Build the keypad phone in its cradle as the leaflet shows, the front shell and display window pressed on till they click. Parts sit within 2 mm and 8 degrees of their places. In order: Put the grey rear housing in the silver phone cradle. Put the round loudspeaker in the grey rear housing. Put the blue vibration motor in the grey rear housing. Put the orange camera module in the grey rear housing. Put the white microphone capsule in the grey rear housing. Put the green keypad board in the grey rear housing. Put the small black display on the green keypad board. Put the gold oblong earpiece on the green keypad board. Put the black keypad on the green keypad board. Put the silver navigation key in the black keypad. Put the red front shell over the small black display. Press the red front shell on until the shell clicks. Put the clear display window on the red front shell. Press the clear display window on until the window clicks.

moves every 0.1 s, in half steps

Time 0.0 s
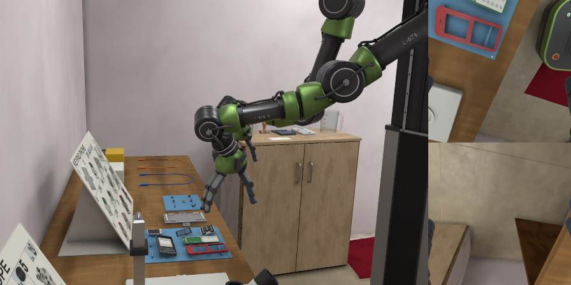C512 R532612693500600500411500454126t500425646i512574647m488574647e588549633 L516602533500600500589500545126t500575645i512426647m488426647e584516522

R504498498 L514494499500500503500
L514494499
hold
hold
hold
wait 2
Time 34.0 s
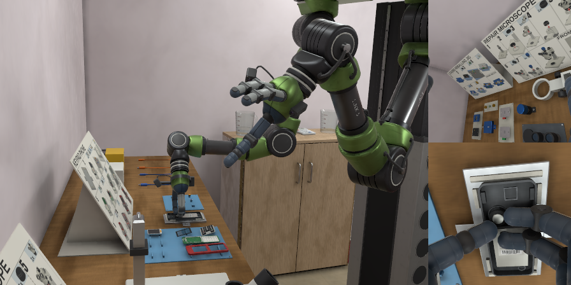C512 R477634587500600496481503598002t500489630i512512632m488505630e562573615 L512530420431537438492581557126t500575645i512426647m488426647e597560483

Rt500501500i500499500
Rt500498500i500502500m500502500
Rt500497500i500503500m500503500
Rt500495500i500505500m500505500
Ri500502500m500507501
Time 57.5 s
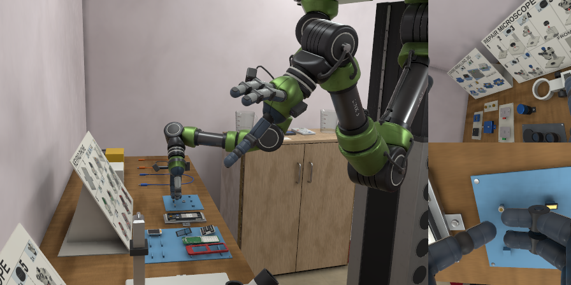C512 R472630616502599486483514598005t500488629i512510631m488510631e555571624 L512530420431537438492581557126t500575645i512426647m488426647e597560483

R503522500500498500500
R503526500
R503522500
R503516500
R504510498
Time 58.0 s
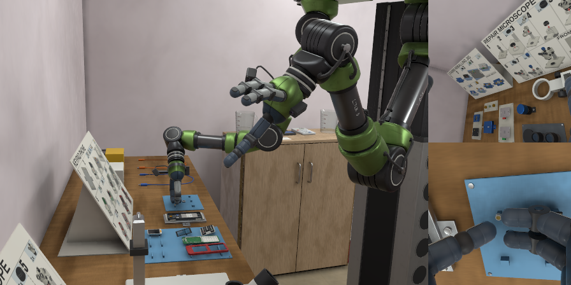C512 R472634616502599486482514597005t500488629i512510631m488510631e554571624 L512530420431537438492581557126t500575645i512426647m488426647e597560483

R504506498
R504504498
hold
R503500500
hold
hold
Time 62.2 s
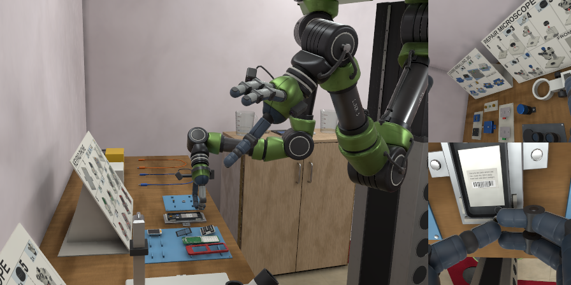C512 R494631596502599488482513597000t500492629i512506631m488505630e578576618 L512530420431537438492581557126t500575645i512426647m488426647e597560483

R504516498
R504514498
R503510500501500501500
R503506500
hold
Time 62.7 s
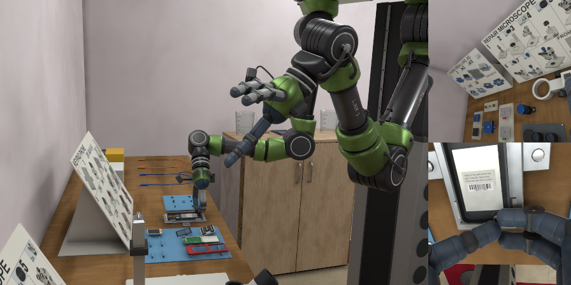C512 R494633596500599489481510598000t500492629i512506631m488505630e579576618 L512530420431537438492581557126t500575645i512426647m488426647e597560483

R504502498
hold
hold
R501500499
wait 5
Rt500499500i500501500m500501500
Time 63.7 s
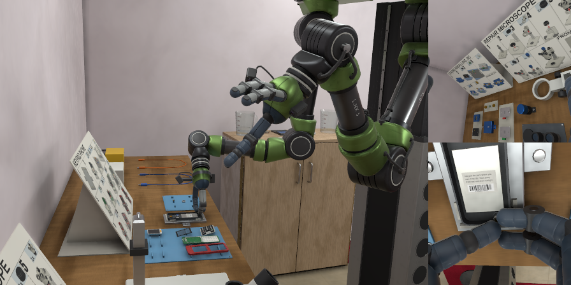C512 R494634596500599490481510598000t500492629i512506631m488505630e579576618 L512530420431537438492581557126t500575645i512426647m488426647e597560483

Rt500497500i500503500m500503500
Rt500496500i500504500m500504500
Rm500504500
hold
hold
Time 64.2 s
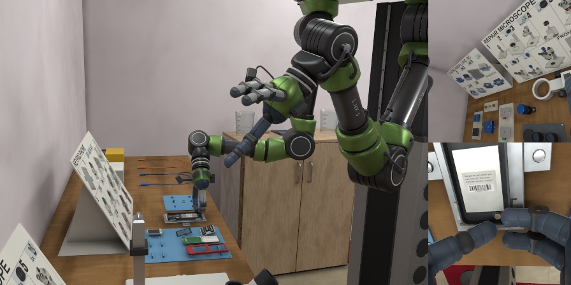C512 R494634596500599490481510598004t500489629i512510631m488509630e579576618 L512530420431537438492581557126t500575645i512426647m488426647e597560483

Rm500501501
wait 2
R504486498t500492500i500508500m500508500
R504474493t500483500i500517500m500517500
R503466473503500500500t500480500i500519500m500519500
R505470447i500515500m500515500
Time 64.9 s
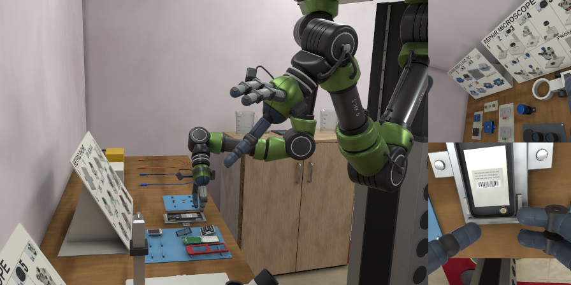C512 R494630593500600490481510598036t500472630i512526631m488526631e579576618 L512530420431537438492582557126t500575645i512426647m488426647e597560483

R504478416506500500500
R505486392
R505494374506500500500
R506498367506500500500
R508500368
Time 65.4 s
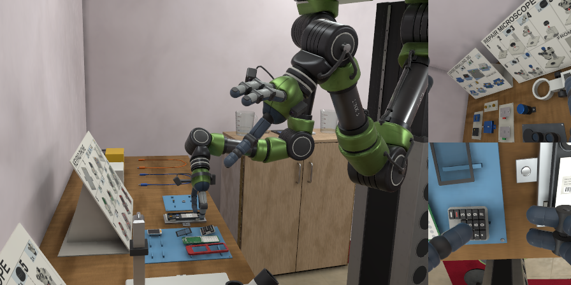C512 R495628570501600495481505598047t500467630i512531631m488531631e576576615 L512530420431537438492581557126t500575645i512426647m488426647e597560483

R507500372504500501500
R507500387
R506502405503500500500
R506506429
R505508450
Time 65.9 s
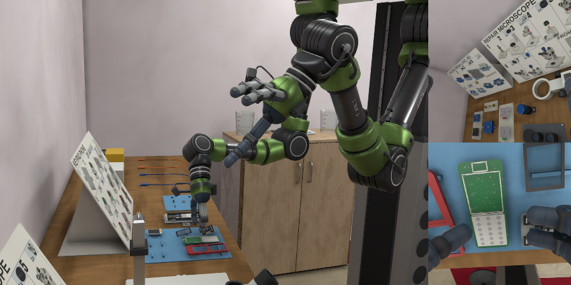C512 R495628550501600498481502598047t500467630i512531631m488531631e570575609 L512530420431537438492581557126t500575645i512426647m488426647e597560483

R505508472
hold
hold
hold
R503514500501498501500
R504526501
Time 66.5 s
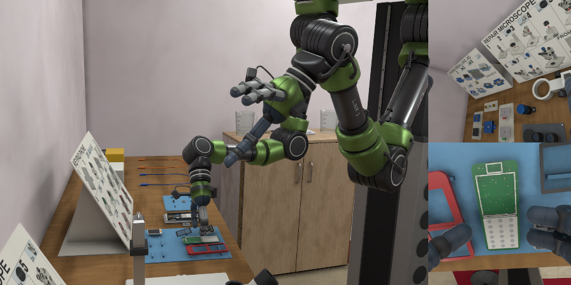C512 R495629547501600497481503598047t500467630i512531631m488531631e569575608 L512530420431537438492582557126t500575645i512426647m488426647e597560483

R506532500
R504528498
R504522498
R503516500
R503510500
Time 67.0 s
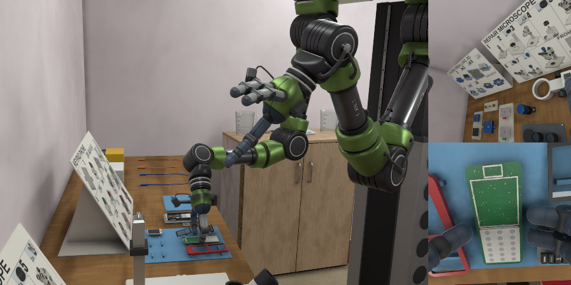C512 R496635547500600498480502598047t500467630i512531631m488531631e569575608 L512530420431537438492581557126t500575645i512426647m488426647e597560483

R503506500
hold
hold
hold
Rt500508500i500493500m500491500
Rt500512500i500489500m500488500
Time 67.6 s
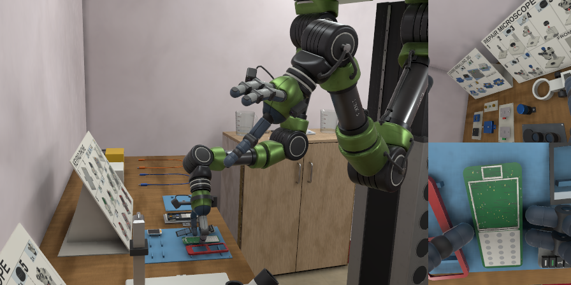C512 R496636547500600498480502598040t500471630i512529631m488528631e569575608 L512530420431537438492581557126t500575645i512426647m488426647e597560483

Rt500507500i500495500m500495500
Rt500501499i500498499m500499499
Rt500499499
Rt500503499i500496499m500497499
hold
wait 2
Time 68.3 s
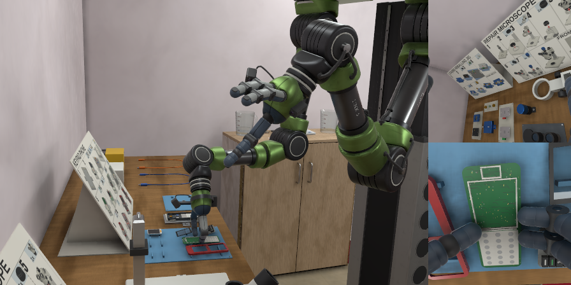C512 R496636547500600498480502598031t500475629i512524630m488523630e569575608 L512530420431537438492581557126t500575645i512426647m488426647e597560483

Rt500503499
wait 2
R503490500
R503478503
R496462516
R491456536
R480462566
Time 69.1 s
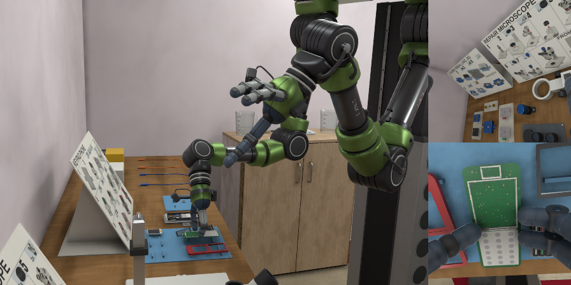C512 R495632548500600498480502598031t500475629i512523631m488523631e569575609 L512530420431537438492581557126t500575645i512426647m488426647e597560483

R472474592
R464488612
R461494622
R461498625
R462500620
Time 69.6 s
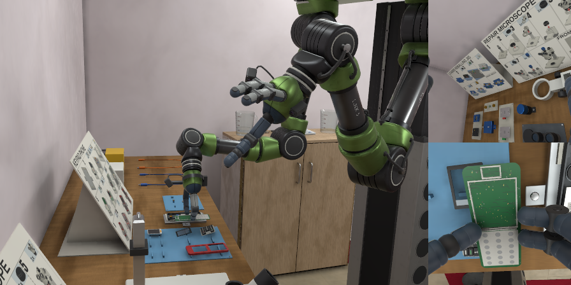C512 R487627572500600497480503598031t500475629i512523631m488523631e569575613 L512530420431537438492581557126t500575645i512426647m488426647e597560483

R468504604501498501500
R473508587
R481512562
R487516540
R495514520503500500500
